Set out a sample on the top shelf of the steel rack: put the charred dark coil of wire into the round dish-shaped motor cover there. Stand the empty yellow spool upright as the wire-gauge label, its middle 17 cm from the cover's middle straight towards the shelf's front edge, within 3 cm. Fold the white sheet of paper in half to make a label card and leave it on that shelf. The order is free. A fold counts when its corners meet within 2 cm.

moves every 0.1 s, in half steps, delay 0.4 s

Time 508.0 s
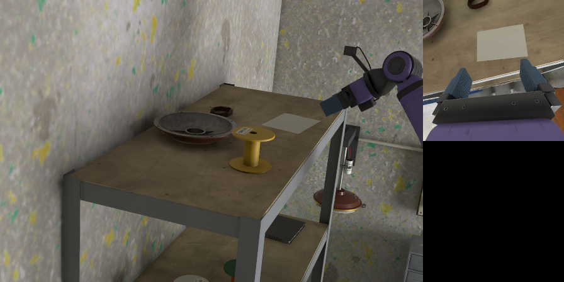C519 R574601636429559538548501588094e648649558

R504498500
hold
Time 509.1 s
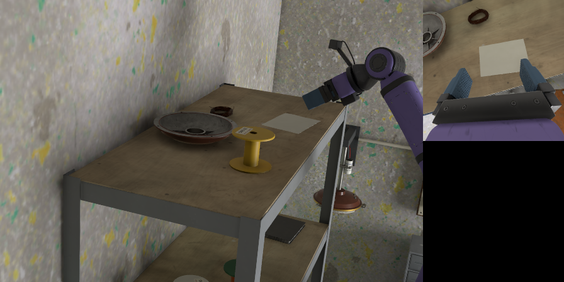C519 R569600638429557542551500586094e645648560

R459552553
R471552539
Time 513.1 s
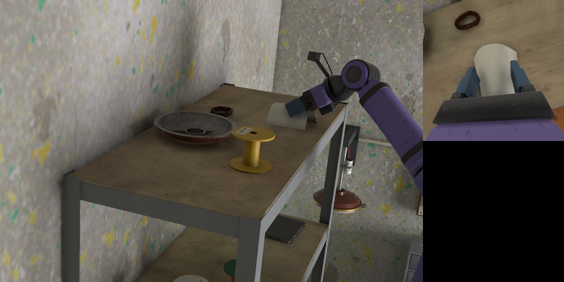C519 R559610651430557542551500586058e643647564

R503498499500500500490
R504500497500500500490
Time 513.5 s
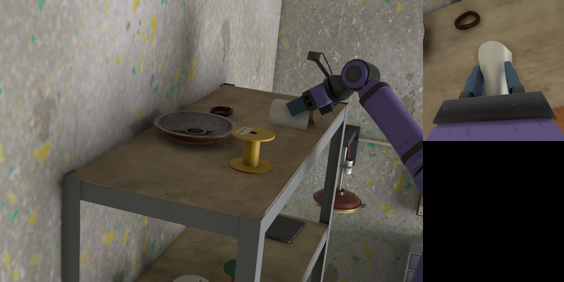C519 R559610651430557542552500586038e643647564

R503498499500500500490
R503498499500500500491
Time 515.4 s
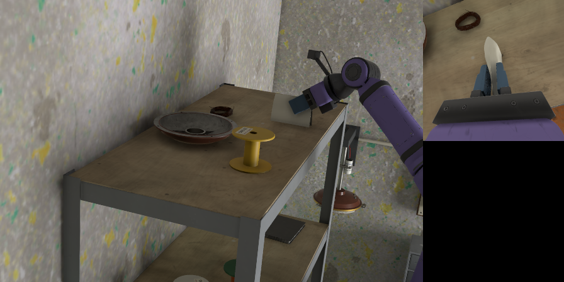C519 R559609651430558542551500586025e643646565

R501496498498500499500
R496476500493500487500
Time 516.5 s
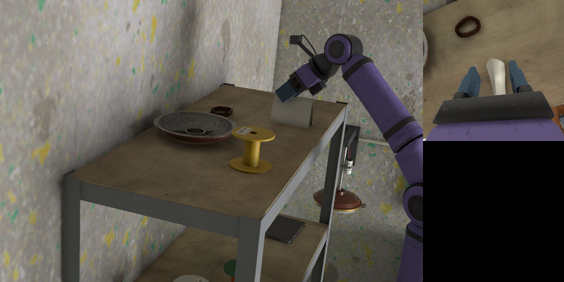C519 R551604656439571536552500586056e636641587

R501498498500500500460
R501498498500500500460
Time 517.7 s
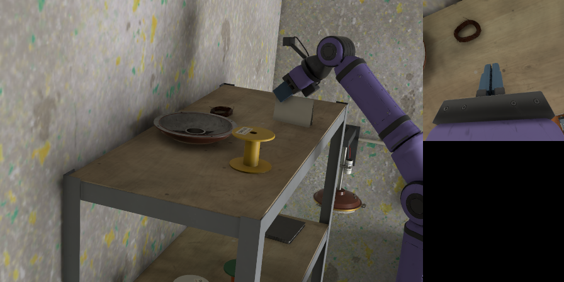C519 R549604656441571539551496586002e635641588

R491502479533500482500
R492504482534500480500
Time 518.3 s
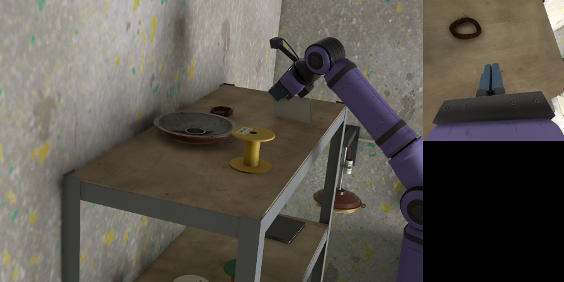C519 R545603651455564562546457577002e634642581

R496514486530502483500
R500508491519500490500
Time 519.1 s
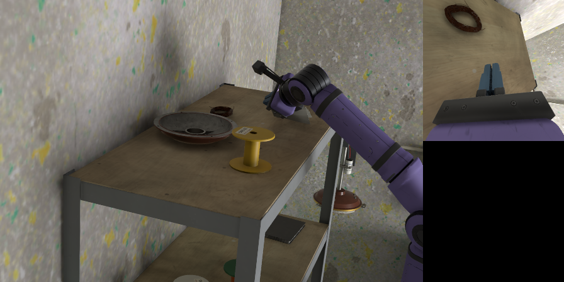C519 R543607646467547582534426557002e632646565

R504500497500500500540
R504500497500500500540
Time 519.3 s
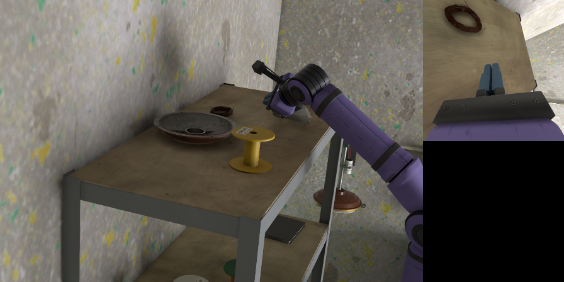C519 R543607646466547582534426557002e632646565

R503498499500500500540
hold
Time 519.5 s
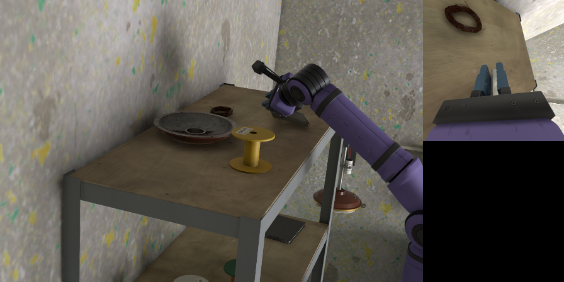C519 R543607646467547582534426557025e632646565

hold
hold
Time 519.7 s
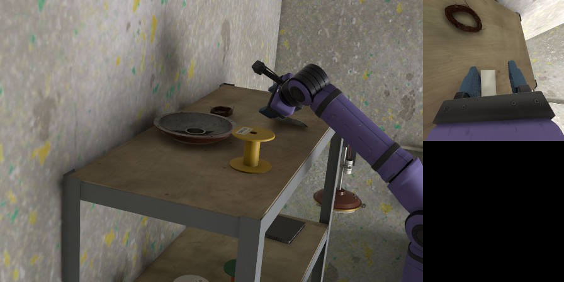C519 R543607646467547582534426557075e632646565

R502496497
R494484483499500502500
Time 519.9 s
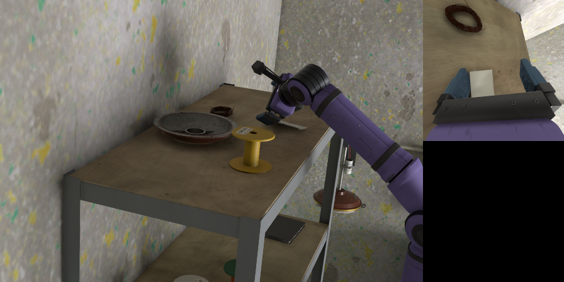C519 R543607646467547581534426557094e632646565

R486470472496498503500
R488460477488492509500
R492460489477486517500
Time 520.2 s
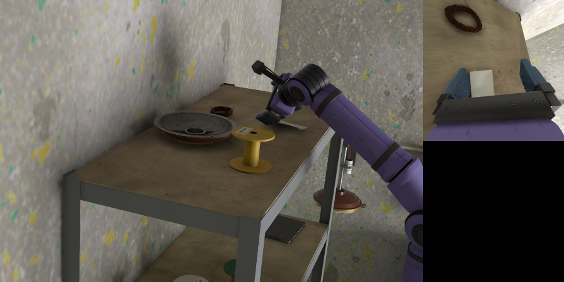C519 R542607646467547581534426557094e632646565

R491470504473484519500
R486484513473484519500
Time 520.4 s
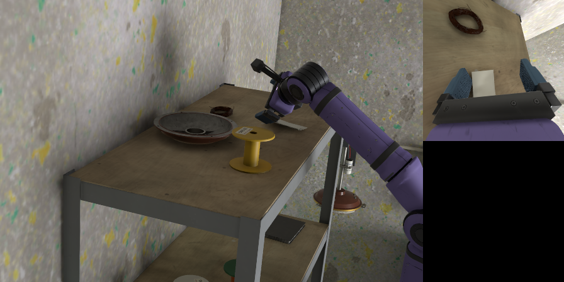C519 R541604643466548581534427558094e630646567

R478498520472484521500
R473508524472484521500
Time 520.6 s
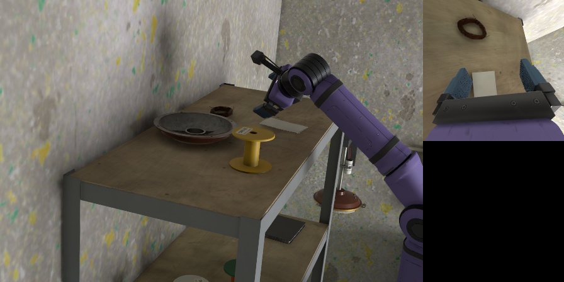C519 R540599642459552575536434566094e630644574

R471512527472484521500
R471514527473484519500
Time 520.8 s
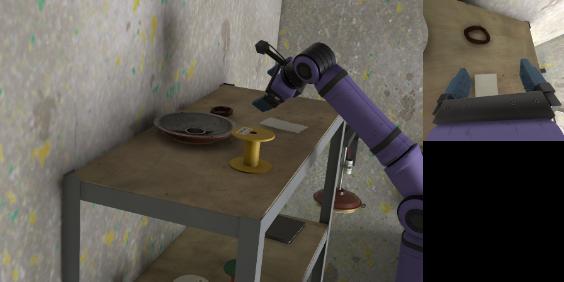C519 R538598643451556566536444574094e631642580

R471512527473484519500
R472512526472484521500
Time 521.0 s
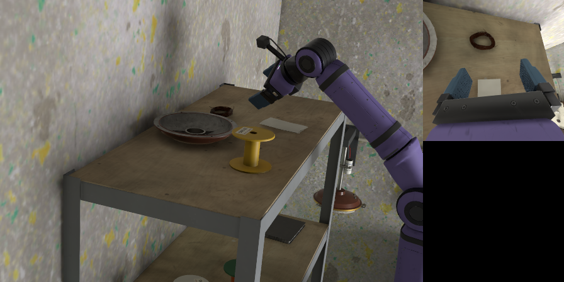C519 R535598645445558559536452580094e631642583

R471512527470482520500
R473510524473484519500
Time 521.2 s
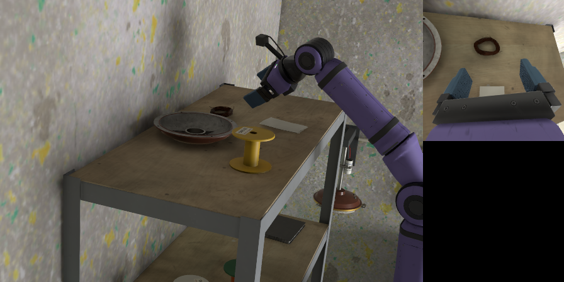C519 R531600649435560547533467588094e632641591

R477508521478486515500
R483506514484490512500
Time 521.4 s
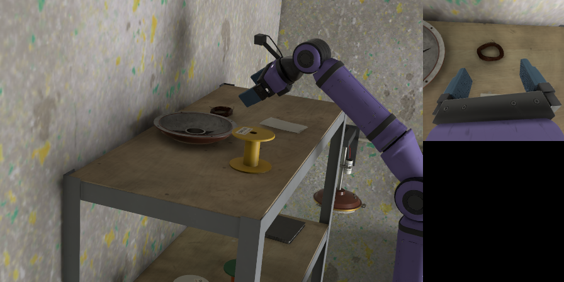C519 R528602651430559539531476592094e632640593

R493502508492494507500
hold
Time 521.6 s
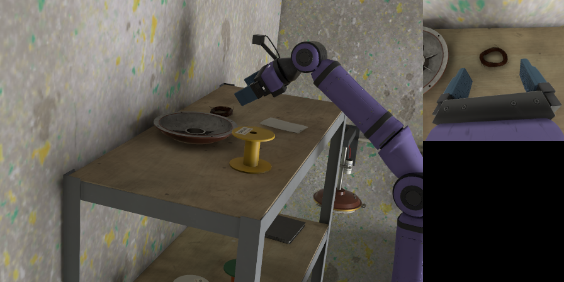C519 R525603654423558528526488596094e633640598

R504498497
hold
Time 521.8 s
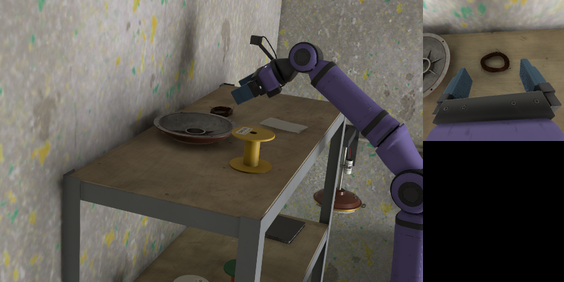C519 R521604657419555519521498598094e632640603

hold
hold
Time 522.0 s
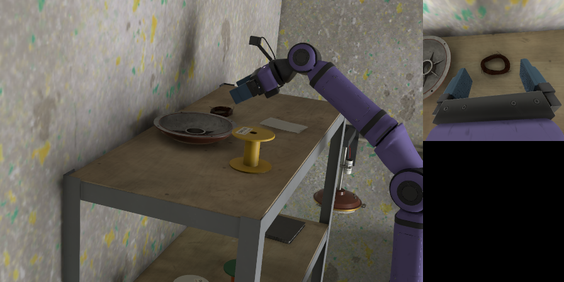C519 R521604657418554517520500598094e632640603

hold
R503496495
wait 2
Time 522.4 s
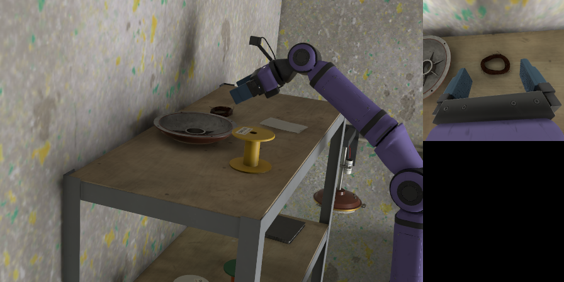C519 R521605657418554517520500598094e632640603

hold
R480508503
R458520506499500502500
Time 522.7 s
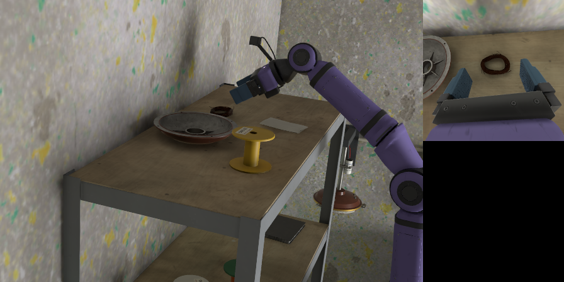C519 R521604657418554517520500598094e632640603

R449530510
R452534508
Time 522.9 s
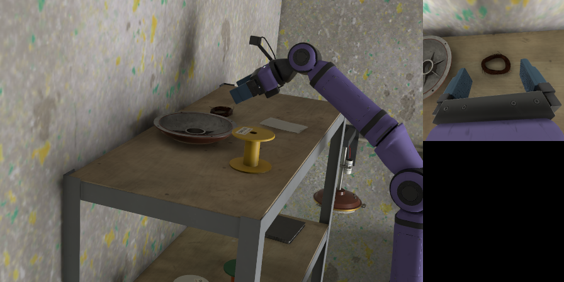C519 R521604657418554517520500598094e632640603

R472536505
R494534499
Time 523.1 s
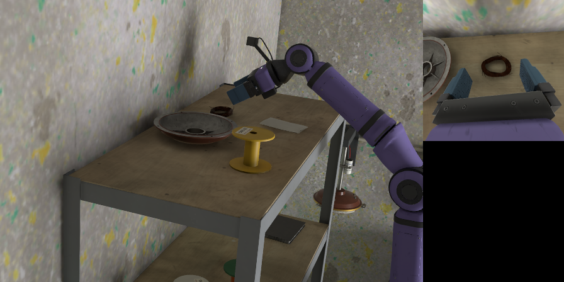C519 R516607658418554517520500598094e631640607

R505518496
hold
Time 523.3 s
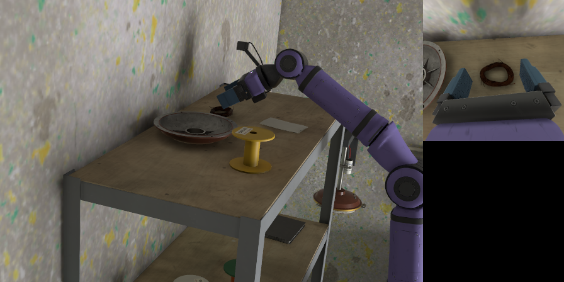C519 R511611659418554517520500598094e630641611

hold
hold
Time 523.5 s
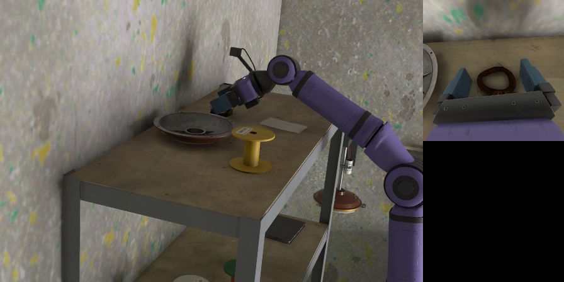C519 R509615659418554517520500598094e631640609

hold
hold
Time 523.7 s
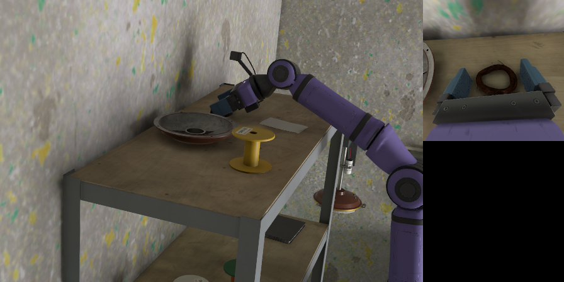C519 R509616659417554517520500598094e631640608

R502500497
R502504497
R504506497
R504506497
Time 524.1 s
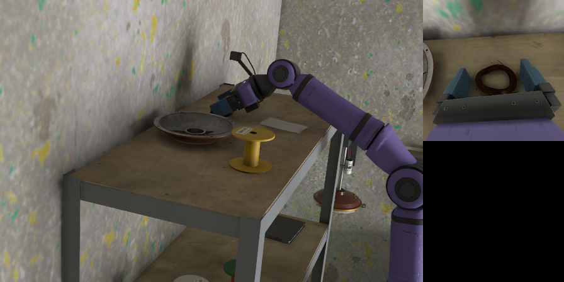C519 R509616659417554517520500598094e631640608

R504498497
hold
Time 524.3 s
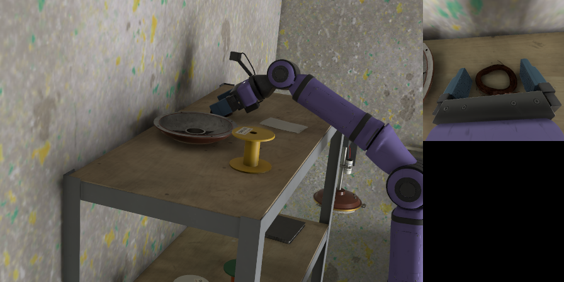C519 R509616659418554517520500598094e631640608

hold
hold
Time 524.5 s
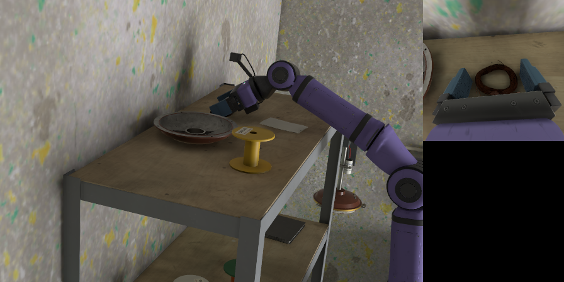C519 R509617659417553517520500598094e631640607

hold
hold
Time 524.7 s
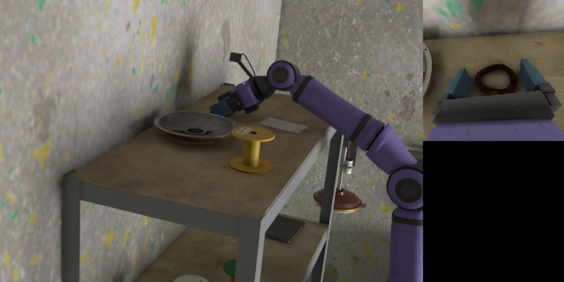C519 R509617659417554517520500598094e631640607

R504498497500500500460
R504498497500500500460
R504498497500500500460
R504498497500500500490
R504494497500500500490
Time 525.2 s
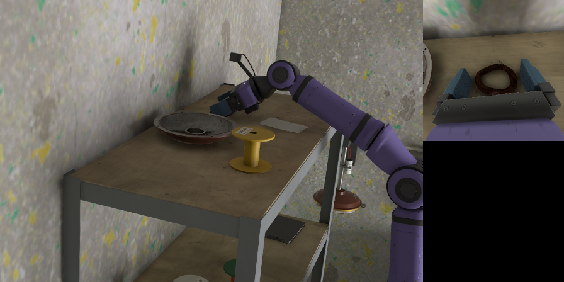C519 R509617659417554517520500598094e631640607

R503486499500500500490
R503476499
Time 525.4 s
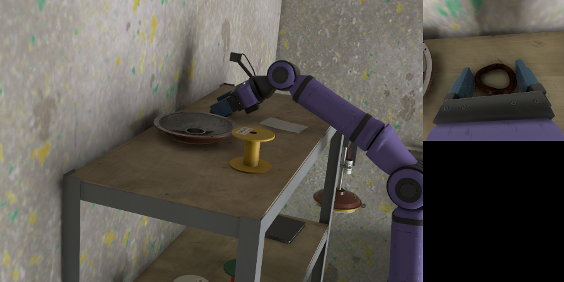C519 R509617659417554517520500598077e631640607

R504464497
R504460497
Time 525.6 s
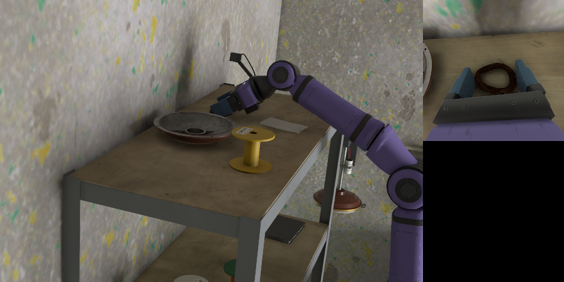C519 R509617659418554517520500598077e631640607

R504476497
hold
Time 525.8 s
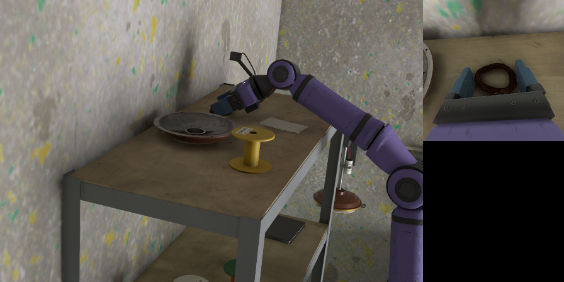C519 R509615659418554517520500598077e630640610

R502496497
hold
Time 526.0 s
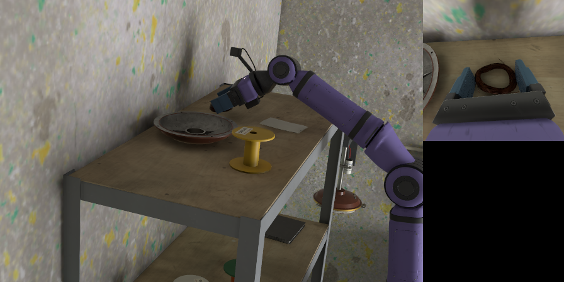C519 R509611659418554517520500598077e629641613

hold
R497488473500494500500
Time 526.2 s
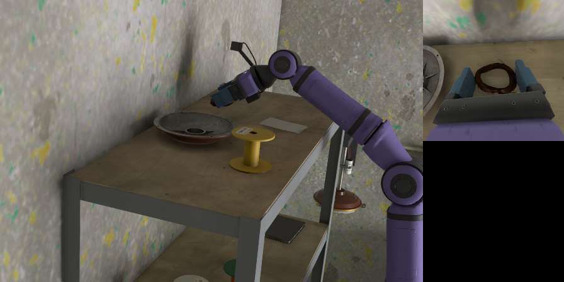C519 R509609659418554517520500598077e629641614

R490478449500488500500
R483474427502482501500
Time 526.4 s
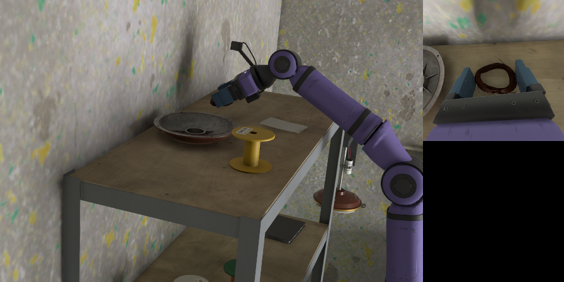C519 R509609659418554517520500598077e628641614

R479476415500478500500
R477484405500476500500
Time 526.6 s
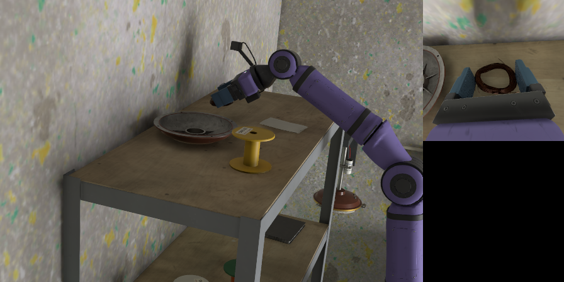C519 R509609659417554516520500598077e628641614

R476494404500476500500
R475496401499476502500
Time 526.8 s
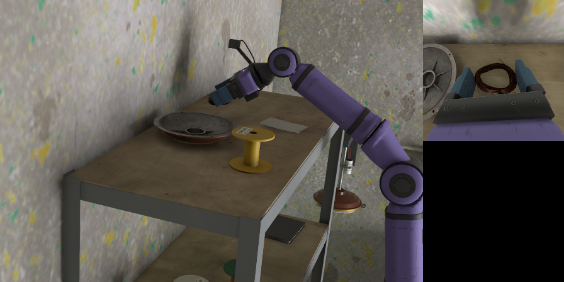C519 R507606650416554510512500599077e627641616

R476498404499476502500
R479500406500478500500e481504510
